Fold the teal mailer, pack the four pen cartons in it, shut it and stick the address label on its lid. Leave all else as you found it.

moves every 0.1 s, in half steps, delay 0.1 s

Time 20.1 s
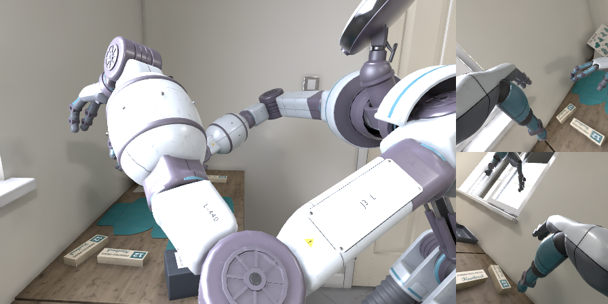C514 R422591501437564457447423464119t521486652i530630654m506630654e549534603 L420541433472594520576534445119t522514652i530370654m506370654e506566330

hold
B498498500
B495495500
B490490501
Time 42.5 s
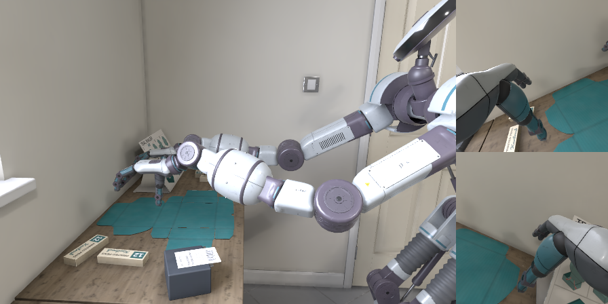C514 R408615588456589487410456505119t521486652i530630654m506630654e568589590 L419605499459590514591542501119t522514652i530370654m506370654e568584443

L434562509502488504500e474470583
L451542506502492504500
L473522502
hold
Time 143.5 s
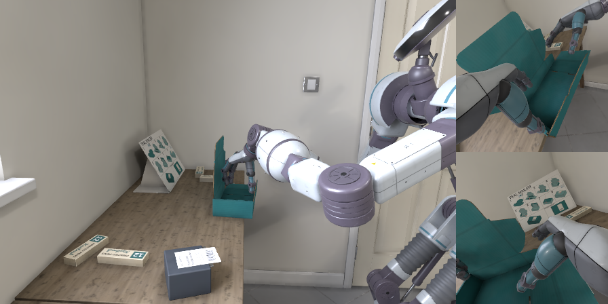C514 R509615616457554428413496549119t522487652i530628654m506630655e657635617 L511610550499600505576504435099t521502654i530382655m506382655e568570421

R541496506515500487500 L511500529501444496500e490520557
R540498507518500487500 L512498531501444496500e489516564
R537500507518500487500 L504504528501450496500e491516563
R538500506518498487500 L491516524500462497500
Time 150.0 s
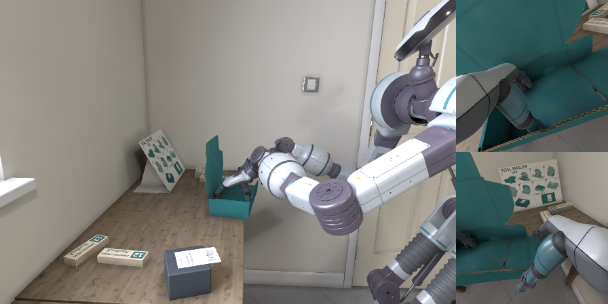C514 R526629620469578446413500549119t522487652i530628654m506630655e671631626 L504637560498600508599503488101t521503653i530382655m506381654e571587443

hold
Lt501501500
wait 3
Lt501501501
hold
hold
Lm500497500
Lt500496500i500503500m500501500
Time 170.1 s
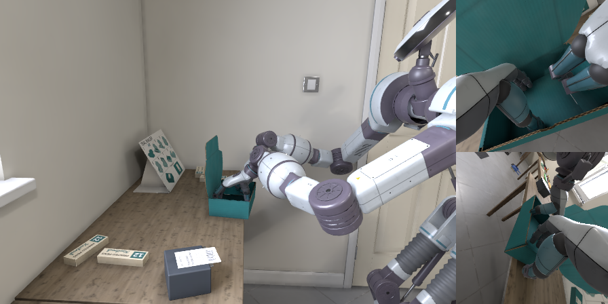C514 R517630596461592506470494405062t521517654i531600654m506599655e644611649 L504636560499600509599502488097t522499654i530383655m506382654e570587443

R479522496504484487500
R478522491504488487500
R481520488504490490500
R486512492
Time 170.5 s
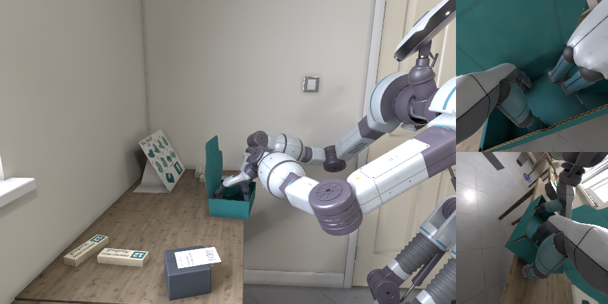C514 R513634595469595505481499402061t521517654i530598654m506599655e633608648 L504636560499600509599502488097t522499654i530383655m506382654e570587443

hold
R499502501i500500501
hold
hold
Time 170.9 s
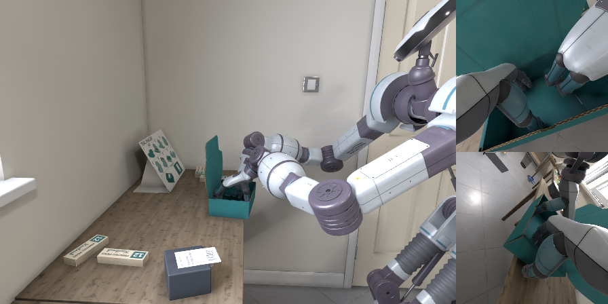C514 R512635594470595506483500401062t521517654i530599654m506599655e632608648 L504636560499600509599502488097t522499654i530383655m506382654e570587443

R497502503t500503500i500499500m500496500
R497504506t500507500m500492500
R499504507t500510500i500499500m500490500
R499502507t500511500i500499500m500500499
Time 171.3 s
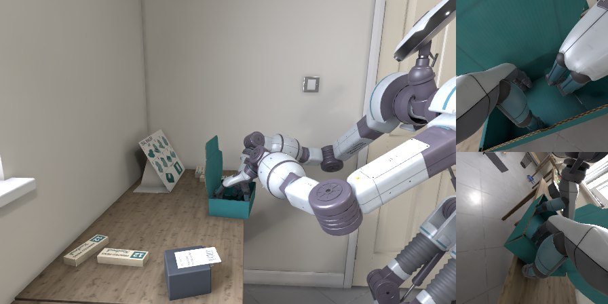C514 R513635595470595506483500401056t521521654i530600655m506595655e633608648 L504636560499600509599502488097t522499654i530383655m506382654e570587443

R499500507t500511500
R499502507t500510500m500502499
R500502508t500510500
R500502508t500511499i500500499
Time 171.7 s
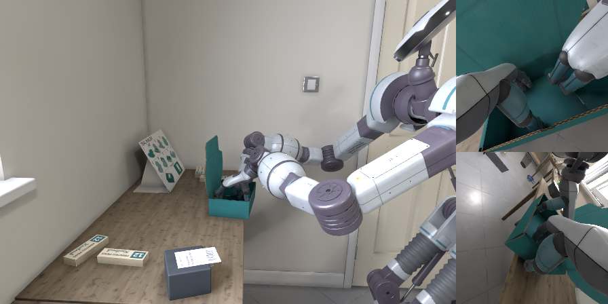C514 R513635596470595506483501401045t521534654i530601655m505596654e633608649 L504636560499600509599502488097t522499654i530383655m506382654e570587443

R499504507t500510499
R499504507t500503498i500495499m500497499
R500506506t502514495i500485499m501492499
R500506506t503525489i500477497m501487497
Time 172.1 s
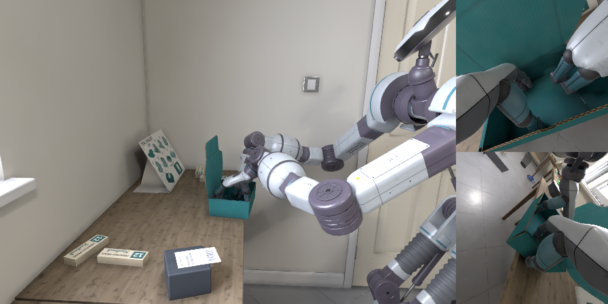C514 R513635598470595506483501401037t521541653i530600654m505596654e634608649 L504636560499600509599502488097t522499654i530383655m506382654e570587443

R499506504t503528489i500478497m501488497e503506494
R499504501t504528489i500483497m500491498
R500502500t503526490
Ri499483496m500492498
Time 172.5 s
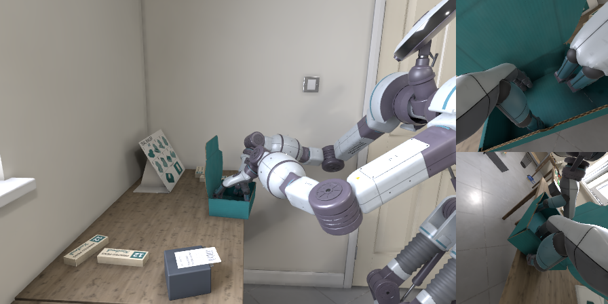C514 R513636599470595506483500402021t522548650i530589654m506588653e634608649 L504636560499600509599502488097t522499654i530383655m506382654e571587443

R500500497t503526489i499483496m500491498
R498496496t504526489m500492498
R497492494i500487496m500493498
R497490492t503524490i500489497m500494499
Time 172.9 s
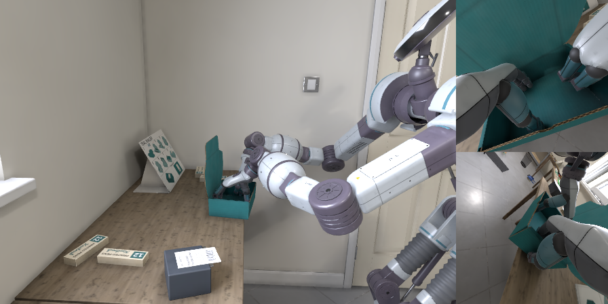C514 R513636600470595506483501402007t522553650i529581653m506581652e635608649 L504636560499600508599502488097t520500654i530383655m505382654e571587443

R497490492t502523490i500490497m500494499
R498490493t502524489i500489497
R498490493t502525489m500493498
Ri500488496m500492497
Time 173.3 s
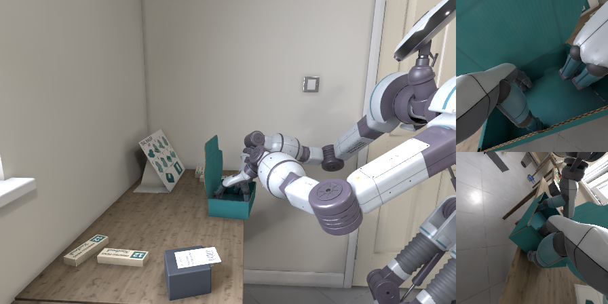C514 R513635599470595506483501402004t523555650i529579652m506579652e634608649 L504636560499600508599502488097t519500654i530383655m505382654e570587443

R497496494i500487496
R497500494t502526488
R497504494
R498504493m501491497
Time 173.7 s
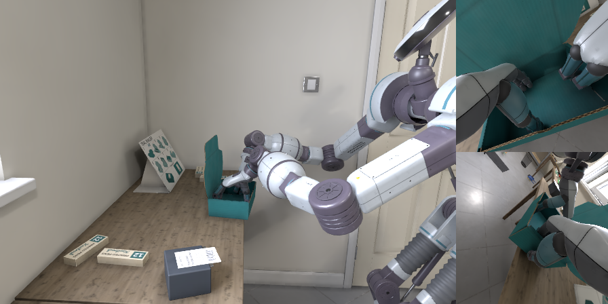C514 R513635599470595506483501401004t523555651i530579653m506579653e634607649 L504636560499600508599502488097t519500654i530383655m505382654e570587443

R498502493
hold
hold
Lt502500500m501501501
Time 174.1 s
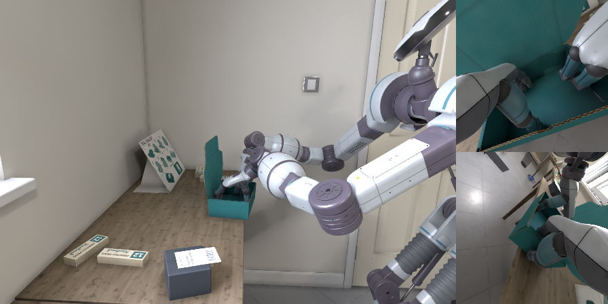C514 R513636599470595506483501401003t523555651i530579653m507579653e634608649 L504636560499600508599502488098t519501654i530383655m505381654e571587443

Lt502499500i500501500
L504506501
L506488500
L506462500t502500500
Rt501521490i500488496m500491496 L504432498t501503500i500498500e483468495
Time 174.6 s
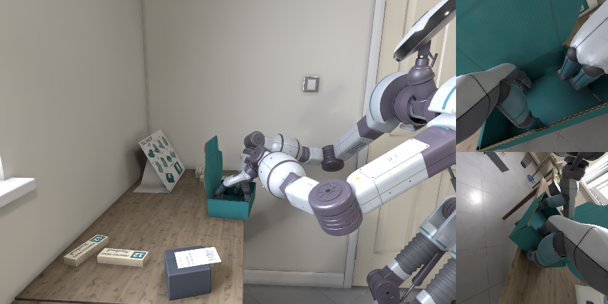C514 R513635599470595506483501401003t523556651i530580653m507580653e634608649 L505635560499600508599502488096t521500654i530384655m506382655e571587443

Rt501522489 L503410500e477456495
Rt501524488i500486495m500490495 L504400498m500499500e477452498
Rt501525488i499485495m500488495 L497400486499496499500e479454494
Rt500519492i499489497m500490497 L486404465499492499500e482456481
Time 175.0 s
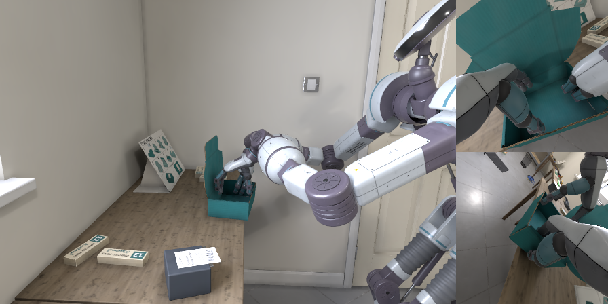C514 R513635598470595506483500401003t523556651i530580653m506580653e634608649 L505617560499600509599502488100t521503654i530382655m506382655e567580442

Rt499514494i500492498m500492497 L480420451499488499500e488462475
L480438454500488500500e494470475
R489500500500498500500 L488464469
R468502502500494500500t500515494m500491497 L494484486
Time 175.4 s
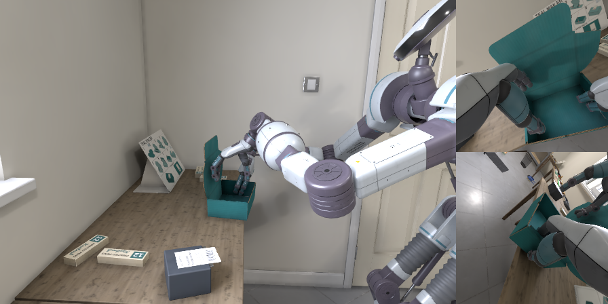C514 R513635598470595506483501401004t522556651i530580653m506580653e634608649 L502602551499600509600502495101t521503654i530382655m506382655e564572437

R446500504500492500500
R435500505500490500500t500518492i499489497m500490496
R432500505500490500500t501522490i499487496m501489495
R434498503500488500500t501525488i500485495m501487495
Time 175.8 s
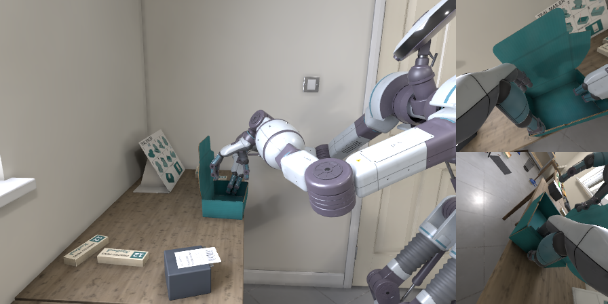C514 R502636599470595503489500401004t522556651i530580653m506580653e625606646 L501601550499600508600502495101t521503654i530382655m506382655e564571436

R436498503500488500500i500485495
R441498505500490500500
R458500501 L500502500
R479500502501498501500
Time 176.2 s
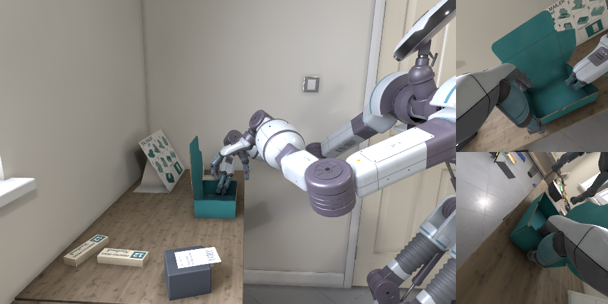C514 R490635600470595501497500400003t522556651i530580653m506580653e611603640 L502601550499600508600502495101t521503654i530382655m506382655e564571436

hold
Rt500519492i500488497m500489496
Rt499514494i500491498m500491496
hold
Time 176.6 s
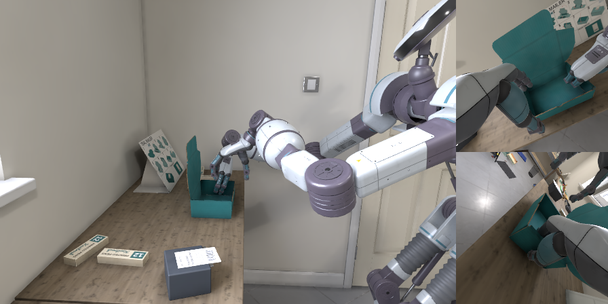C514 R488635600469595501498500400003t522556651i529580653m506579653e609602639 L502601550499600508600502495101t521503654i530382655m506382655e564571436

Ri500491497
hold
L500502500
hold
hold
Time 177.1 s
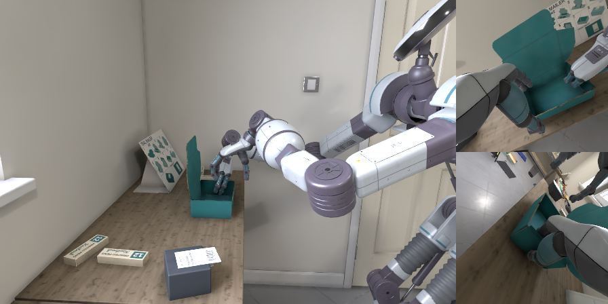C514 R488635600469595501498500400004t522555651i529580653m506579653e609602639 L502601550499600508600502495101t521503654i530382655m506382655e564571436

hold
Rt499512496i500493498m501492497
Rt500504499i500498500m500497499
Rt500499500i500501500m500501500
hold
Ri500501500m500501500
Rt500499500i500501500
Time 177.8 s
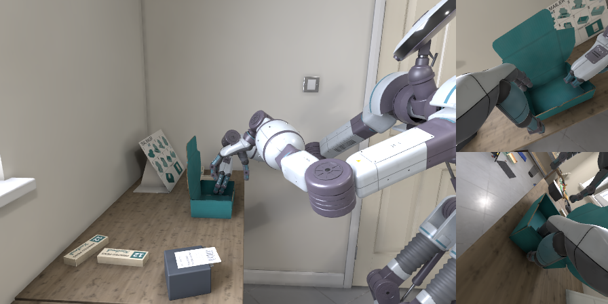C514 R488635600469595501497500400008t522553652i529582654m506581653e609602639 L501601550499600508600502495101t521503654i530382655m506382655e564571436

Rt500497500i500503500m500503500
Rt499489500i500508500m500508500
Rt499483500
Rt500484501i500505501m500505501
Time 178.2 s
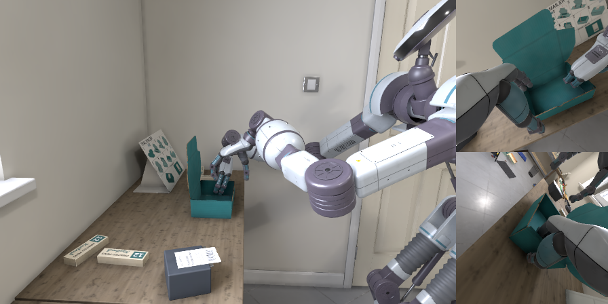C514 R488635600469595501497500400019t521547652i530587654m506586654e609602639 L501601550499600508600502495101t521503654i530382655m506382655e564571436

Rt500489501m500500501
Ri500499501m500498501
R501500499i500498500m500497500
R500490492500504500500i500497500m500497500
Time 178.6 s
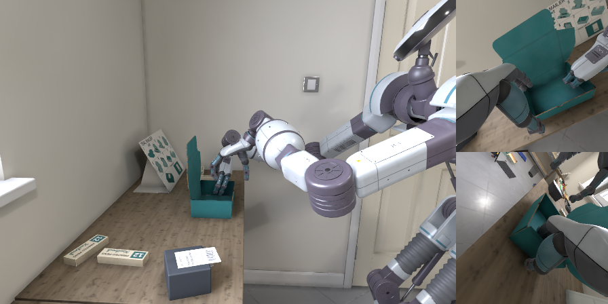C514 R488635600469595501497500400034t521534653i529590655m506588655e609602639 L501601550499600508600502495101t521503654i530382655m506382655e564571436

R497476486500506497500i500497500
R493458487500504489500i500497500m500497500
R491446495499502480500i500497500
R489436500498502476500i500497500
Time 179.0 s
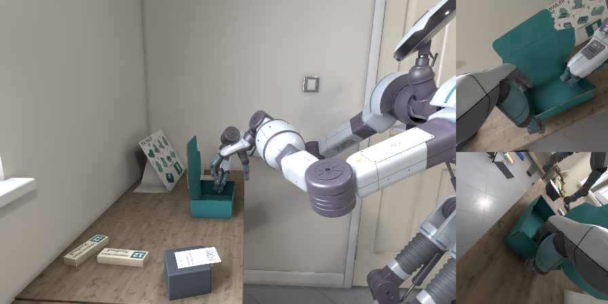C514 R488630598474597502495500400031t521533653i529586655m506584655e607601639 L502601550499600508600502495101t521503654i530382655m506382655e564572436

R489438503498500473500
R492446512498500476500
R495458523499500480500
R498484528
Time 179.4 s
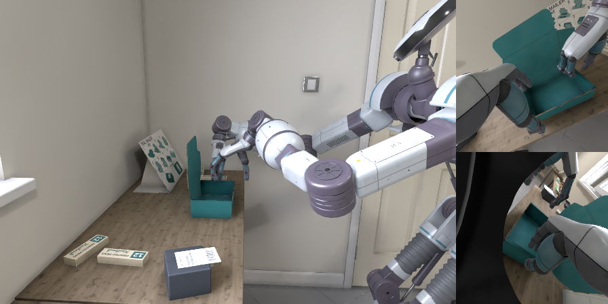C514 R487618599490600501494500400030t521533653i529584655m506583654e596593636 L501601550499600508600502495101t521503654i530382655m506382655e564571436

R499502527
R502510516
R502504507
hold
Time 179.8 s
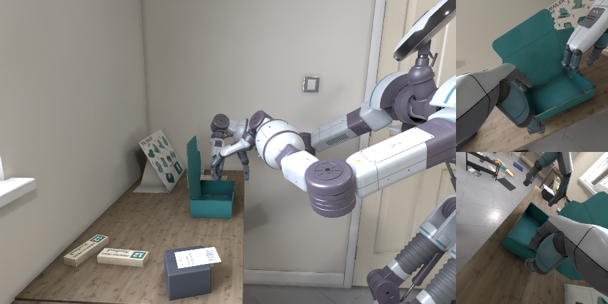C514 R487618604493600501494500400030t521533653i529583655m506583654e594590637 L502601550499600508600502495101t521503654i530382655m506382655e564572436

hold
R499510499
R499518499
R499522499
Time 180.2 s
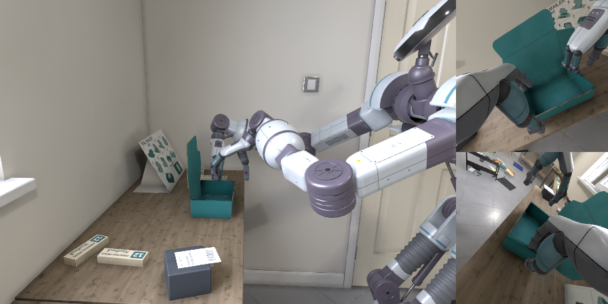C514 R487619604493600501494500400030t521533653i529583655m506583654e594590637 L502601550499600509600502495101t521503654i530382655m506382655e564571436

R499524499
R500530500i501501500
R499536501
R499540504i501503501 L496502502
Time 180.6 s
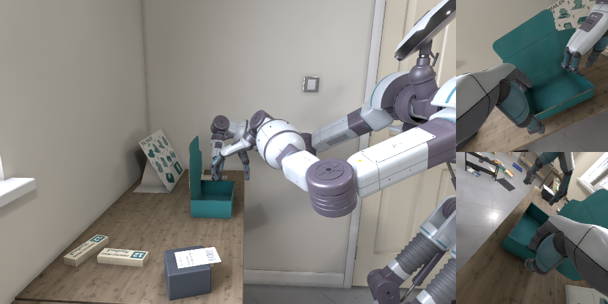C514 R487620603493600499494499400028t521533653i530580653m506582653e594591636 L502601550498600509600502495101t521503654i530382655m506382655e564571436

R499544504i501504502m500502501
R499546504i501505502
Ri501506503m500503502
Rm500504502
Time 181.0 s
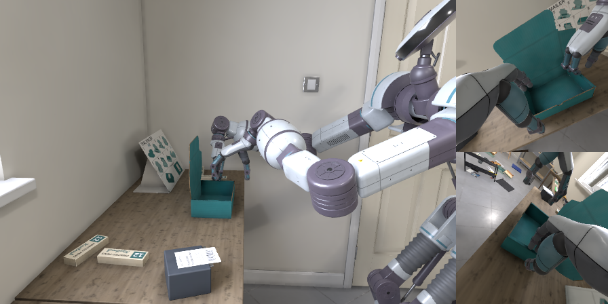C514 R487620603492600498494497400027t521533653i530580653m506581653e594591636 L502601550498600509600502495101t521503654i530382655m506382655e564571436

Ri501507503
Ri501508503m500504502
R499532504t500496500i501513503m500509502 L496506493
R499510504t500492500i501518502m500514502 L499510475499498501500
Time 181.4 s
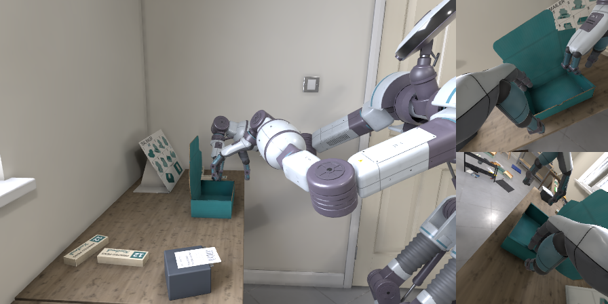C514 R487620603493600498494497400029t521533653i530581654m506583654e594591636 L502601549498600509600502495101t521503654i530382655m506382655e564572436

R498486520507506498500t500489500i501523501m500518501 L505516447497500503500
R497462550506518503500t500488500i500518499m500521501 L513518425496500507500e525508424
R495452584506532505500t500489500i499506499m500514500 L523520406495500511500e534506408
R495464602504544507500i499498499m500502499 L529524399495500514500e544508401
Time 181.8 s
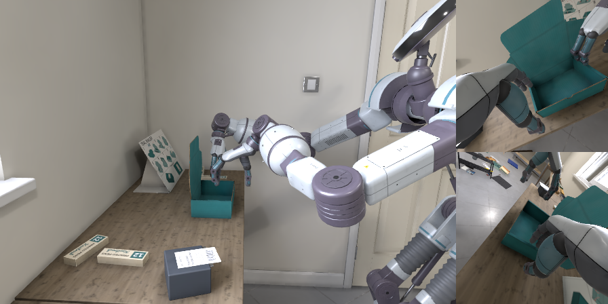C514 R486614612492600502483500402065t521519653i530605655m506604655e596589641 L504605536493600506600507496101t521503654i530382655m506382655e569574422

R488484609502550507500m500496500 L527524399493502513500e548508402
R481500608502552507500i500497500 L523528403492502512500e550506409
R471510601502554507500 L517524417495500509500e543502425
R465510599502554507500m500499500 L514518436497500506500
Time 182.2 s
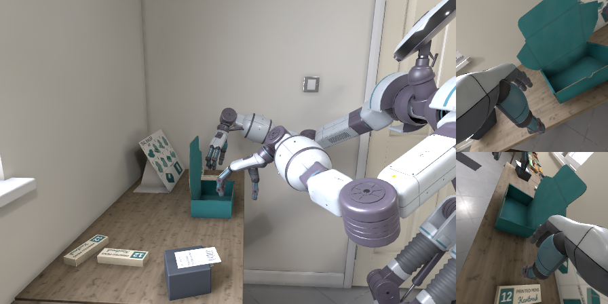C514 R483612631490599505454500411065t521516653i530601654m506601655e602588647 L509609518485599502599515494101t521503654i530382655m506382655e577575408

R462514593502552507500 L509512459497500503500
R456512593503552508500
R452516592504554507500
R448516594504554507500 L499502501
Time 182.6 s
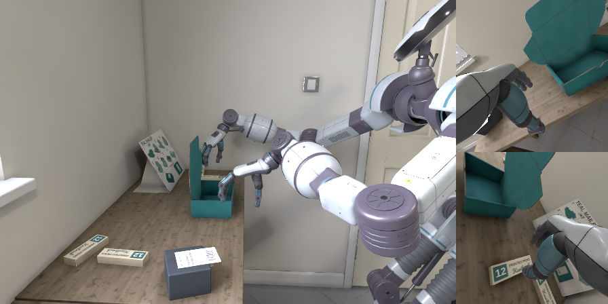C514 R474615653489599511422498438064t521516653i530600655m506600655e605587650 L510610511483598501598517494101t521503654i530382655m506382655e582575399

R445512591503554508500
R446510589505552510500
R447508588505552510500
R452508584504550507500
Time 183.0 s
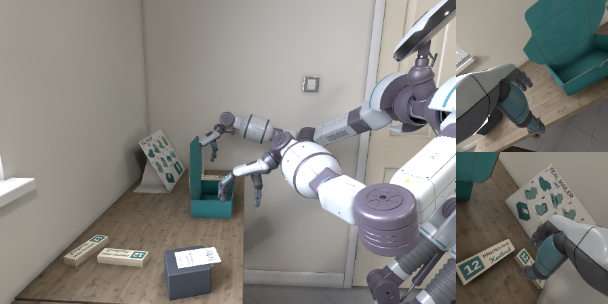C514 R464617669489598516406495466064t521516653i530600655m506600655e601585648 L510610511483599501598517494101t521503654i530382655m506382655e582575399

R460512569503544506500
R472518550503534506500
R484516529504520504500
R492508512
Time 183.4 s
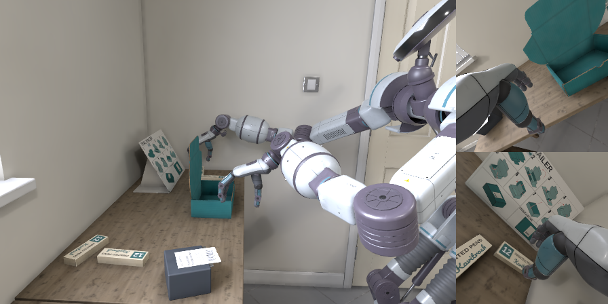C514 R457619683491598519401492493064t521516653i530600655m506600655e595582645 L510611511483599501598517494101t521503654i530382655m506382655e582575399

R497502500503502503500
hold
hold
R500520497
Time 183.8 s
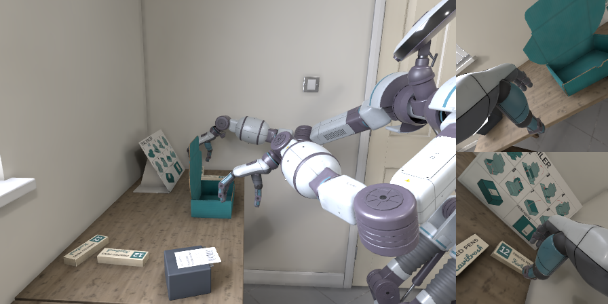C514 R457620683490597520401491495064t521516653i530600655m506600655e595582645 L510610511483599501598517494101t521503654i530382655m506382655e582575399

R500542494
R503558491
R503558494
R501552496
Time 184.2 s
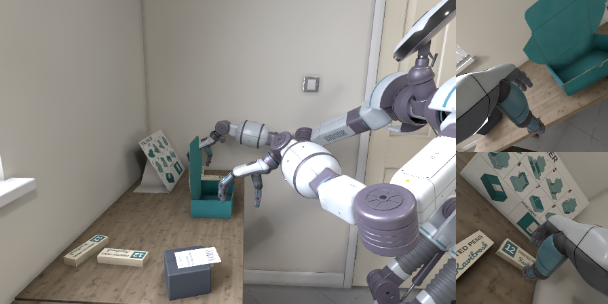C514 R457628682490597520401491495064t521516653i530600655m506600655e595585643 L510611511483599501598517494101t521503654i530382655m506382655e582575399

R500544497
R500538500
R500536500
R500522500
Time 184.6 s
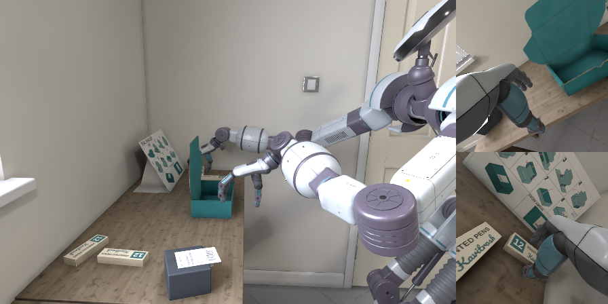C514 R457636682490597521401491495064t521516653i530600655m506600655e596587641 L510611511483599501598517494101t521503654i530382655m506382655e582575399

hold
Rt502501501
R499510501500500500500 L499502501
hold
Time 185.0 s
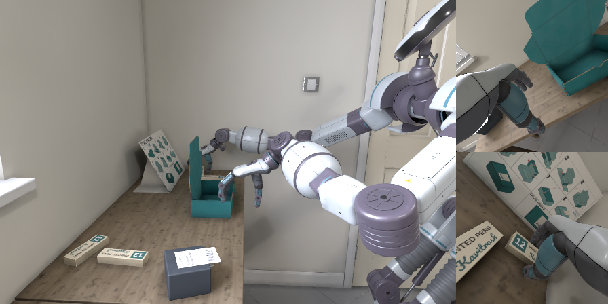C514 R457637681491597521400492495064t520516653i530600655m506600655e595587641 L510610511483599501598517494101t521503654i530382655m506382655e582575399

Rt502503500i500497500m500496500
Rt502505500i500495500m500495500
R501508501i500495500m500495500
R500506503i500495500m500495500
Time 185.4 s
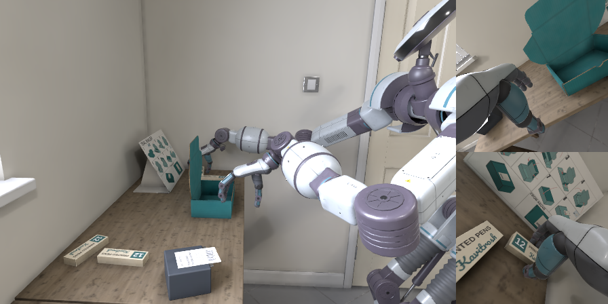C514 R457637682491597521400492495060t520517653i530597655m506597655e595587641 L510610511483599501598517494101t521503654i530382655m506382655e582575399

R499504501t501505500i500495500m500495500
Ri500495500m500495500
R499502501t501505500i500495500m500495500
R500500500t501505500i500495500m500499500
